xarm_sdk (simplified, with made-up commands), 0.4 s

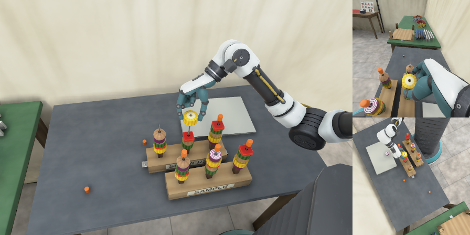R 497 -170 255, -22 47 -86, 91 42 0, 27, tips 15 17 125, 15 73 126, 6 45 65, -10 42 58, -21 41 52. Base. Camera 327 265 791, 29 -58 -76, -87 -48 4
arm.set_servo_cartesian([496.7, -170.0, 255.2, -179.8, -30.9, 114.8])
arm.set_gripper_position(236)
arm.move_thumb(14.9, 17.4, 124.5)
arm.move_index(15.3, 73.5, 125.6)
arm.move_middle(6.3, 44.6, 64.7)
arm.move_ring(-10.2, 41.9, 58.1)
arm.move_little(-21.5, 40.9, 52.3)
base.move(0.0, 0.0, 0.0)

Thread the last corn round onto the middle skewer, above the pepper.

arm.set_servo_cartesian([496.3, -170.6, 223.1, -179.8, -31.0, 114.8])
arm.set_gripper_position(99)
arm.move_thumb(15.7, 23.8, 124.1)
arm.move_index(16.0, 66.5, 124.6)
arm.move_middle(6.3, 44.7, 64.4)
arm.move_ring(-10.3, 42.3, 58.1)
arm.move_little(-20.5, 40.0, 53.1)
